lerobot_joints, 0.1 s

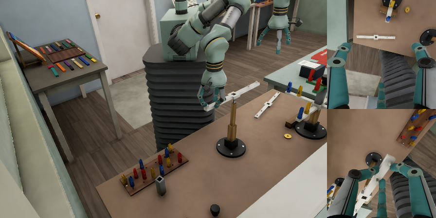R joints 133 6 102 136 51 59 -99, 200 -476 312, 0 0 -100, -71 70 0, 33, tips 0 -14 146, 25 15 146, -24 16 146. L joints 113 4 -98 79 -101 107 -51, 491 -45 385, 0 0 -100, 0 -100 0, 142, tips 0 82 147, 71 -41 147, -71 -41 147. Torso joints 415. Base. Camera 209 -1282 829, -22 81 -55, 98 19 -10
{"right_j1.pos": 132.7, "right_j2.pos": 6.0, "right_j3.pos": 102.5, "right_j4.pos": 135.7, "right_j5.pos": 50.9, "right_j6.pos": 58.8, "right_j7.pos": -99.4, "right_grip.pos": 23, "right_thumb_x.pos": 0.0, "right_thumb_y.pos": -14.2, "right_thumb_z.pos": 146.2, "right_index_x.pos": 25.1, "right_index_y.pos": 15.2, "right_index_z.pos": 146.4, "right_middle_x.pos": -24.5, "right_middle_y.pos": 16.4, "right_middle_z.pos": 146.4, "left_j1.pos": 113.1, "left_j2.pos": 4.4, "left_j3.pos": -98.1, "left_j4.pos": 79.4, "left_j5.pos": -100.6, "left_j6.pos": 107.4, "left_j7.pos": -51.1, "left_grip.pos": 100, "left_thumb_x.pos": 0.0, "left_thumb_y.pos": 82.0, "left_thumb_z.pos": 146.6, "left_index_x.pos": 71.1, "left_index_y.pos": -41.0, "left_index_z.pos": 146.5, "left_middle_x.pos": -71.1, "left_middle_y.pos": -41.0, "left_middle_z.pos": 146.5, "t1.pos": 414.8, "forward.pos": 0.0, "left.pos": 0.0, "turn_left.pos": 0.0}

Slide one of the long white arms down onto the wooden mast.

{"right_j1.pos": 131.9, "right_j2.pos": 7.3, "right_j3.pos": 102.8, "right_j4.pos": 133.7, "right_j5.pos": 47.8, "right_j6.pos": 60.9, "right_j7.pos": -97.1, "right_grip.pos": 13, "right_thumb_x.pos": 0.0, "right_thumb_y.pos": 6.7, "right_thumb_z.pos": 133.8, "right_index_x.pos": 22.8, "right_index_y.pos": -0.3, "right_index_z.pos": 142.9, "right_middle_x.pos": -23.8, "right_middle_y.pos": 2.9, "right_middle_z.pos": 143.5, "left_j1.pos": 113.1, "left_j2.pos": 4.3, "left_j3.pos": -98.1, "left_j4.pos": 79.4, "left_j5.pos": -100.6, "left_j6.pos": 107.4, "left_j7.pos": -51.2, "left_grip.pos": 100, "left_thumb_x.pos": 0.0, "left_thumb_y.pos": 82.0, "left_thumb_z.pos": 146.6, "left_index_x.pos": 71.1, "left_index_y.pos": -41.0, "left_index_z.pos": 146.5, "left_middle_x.pos": -71.1, "left_middle_y.pos": -41.0, "left_middle_z.pos": 146.5, "t1.pos": 414.8, "forward.pos": -0.1, "left.pos": 0.0, "turn_left.pos": 0.0}
